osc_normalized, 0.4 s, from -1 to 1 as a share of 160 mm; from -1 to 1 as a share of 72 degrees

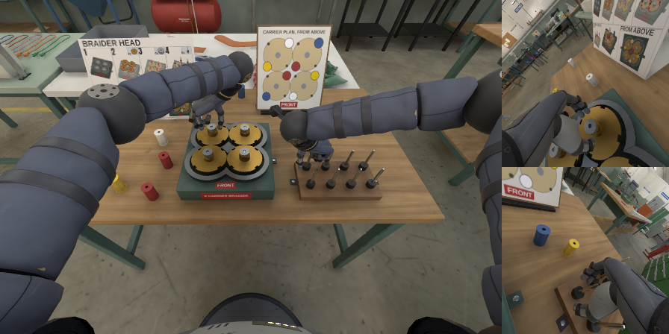R 548 -180 70, 0 0 -100, 53 -85 0, 44, tips 15 17 124, 24 76 126, 7 77 125, -10 41 66, -22 40 59. L 654 135 125, 0 0 -100, 2 -100 0, 44, tips 9 -15 124, 23 -75 126, 7 -74 125, -10 -40 66, -22 -40 59. Base. Head 0 52. Camera 126 1 571, 62 0 -79, 0 -100 0

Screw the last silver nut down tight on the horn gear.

[-0.002, -0.003, -0.002, 0.000, 0.000, 0.000, 0.07, 0.000, 0.000, 0.000, 0.000, 0.000, 0.000, 0.000, 0.000, 0.000, 0.000, 0.000, 0.000, 0.000, 0.000, 0.000, -0.003, -0.015, -0.083, 0.002, 0.002, -0.004, 0.15, 0.007, -0.006, -0.001, 0.000, 0.000, 0.000, 0.000, 0.000, 0.000, 0.000, 0.000, 0.000, 0.000, 0.000, 0.000, 0.000, 0.000, 0.000, 0.000, 0.000]
